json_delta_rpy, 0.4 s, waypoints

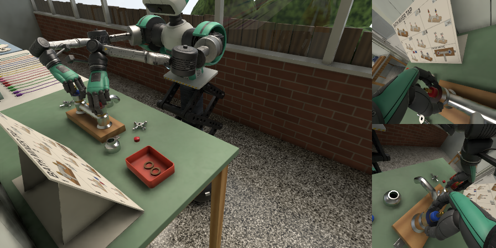R 616 -89 963, 0 0 -100, -28 96 0, 40, tips 14 17 125, 24 72 127, 6 72 127, -10 41 66, -21 39 60. L 617 91 962, 0 0 -100, -69 -72 0, 39, tips 15 -17 125, 24 -72 126, 6 -71 126, -10 -40 66, -21 -39 59. Base. Camera 943 839 1380, -61 -56 -56, -66 75 -4

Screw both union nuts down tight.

{"right": {"position": {"x": 0.7, "y": -0.7, "z": -2.2}, "rotation": {"roll": -0.6, "pitch": -0.4, "yaw": -35.5}, "grip": 0.25, "thumb": {"thumb_x": 2.6, "thumb_y": 21.6, "thumb_z": -5.1}, "index": {"index_x": -1.4, "index_y": -7.1, "index_z": -2.6}, "middle": {"middle_x": -0.9, "middle_y": -7.9, "middle_z": -4.6}, "ring": {"ring_x": 0.0, "ring_y": 0.0, "ring_z": -3.0}, "little": {"little_x": 1.0, "little_y": 0.0, "little_z": -2.0}}, "left": {"position": {"x": 1.1, "y": -1.7, "z": -0.9}, "rotation": {"roll": -0.4, "pitch": 0.4, "yaw": -35.1}, "grip": 0.24, "thumb": {"thumb_x": 1.4, "thumb_y": -20.1, "thumb_z": -4.4}, "index": {"index_x": -1.7, "index_y": 6.9, "index_z": -2.2}, "middle": {"middle_x": 0.0, "middle_y": 5.2, "middle_z": -2.9}, "ring": {"ring_x": 0.0, "ring_y": -0.5, "ring_z": -2.5}, "little": {"little_x": 0.5, "little_y": 0.0, "little_z": -2.5}}}
